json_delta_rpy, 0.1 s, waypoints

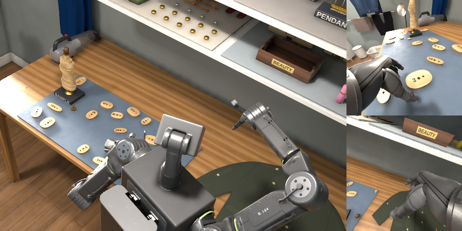R 440 54 552, -6 40 -91, 99 15 0, 51, tips 13 -4 104, 13 83 105, 5 37 62, -9 33 55, -18 32 50. L 246 551 68, 46 21 -86, 41 -91 0, 50, tips 13 3 105, 12 -82 105, 5 -37 62, -8 -34 55, -18 -33 50. Base. Camera -532 -519 1596, 52 49 -70, 76 -64 11

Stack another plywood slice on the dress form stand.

{"right": {"position": {"x": -0.1, "y": -0.1, "z": 0.1}, "rotation": {"roll": -0.7, "pitch": -0.1, "yaw": 0.0}, "thumb": {"thumb_x": -0.2, "thumb_y": 0.1, "thumb_z": 0.2}, "index": {"index_x": -0.1, "index_y": 0.2, "index_z": 0.3}, "middle": {"middle_x": 0.0, "middle_y": 0.0, "middle_z": -0.1}, "ring": {"ring_x": 0.0, "ring_y": 0.0, "ring_z": -0.2}, "little": {"little_x": 0.2, "little_y": 0.0, "little_z": 0.0}}, "left": {"position": {"x": -0.4, "y": 1.0, "z": -3.2}, "rotation": {"roll": -0.1, "pitch": 0.1, "yaw": -0.4}, "grip": 0.60, "thumb": {"thumb_x": 0.0, "thumb_y": -0.4, "thumb_z": 0.0}, "middle": {"middle_x": 0.0, "middle_y": 0.0, "middle_z": 0.1}, "ring": {"ring_x": 0.0, "ring_y": 0.3, "ring_z": -0.6}, "little": {"little_x": 0.2, "little_y": 0.0, "little_z": 0.1}}, "base": {"forward": -0.1, "left": -1.0, "turn_left": 0.0}}
